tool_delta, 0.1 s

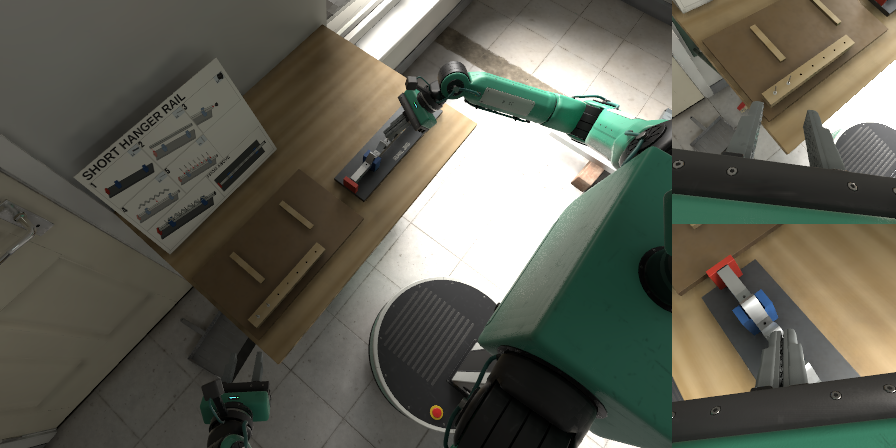R 150 911 602, -67 70 -26, -35 1 94, 1. L -173 808 13, -4 68 73, 100 0 5, 40. Base. Camera 1006, 0 94 35, 100 0 0

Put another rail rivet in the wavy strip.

R495500504500500500499 L500500500 B500500500
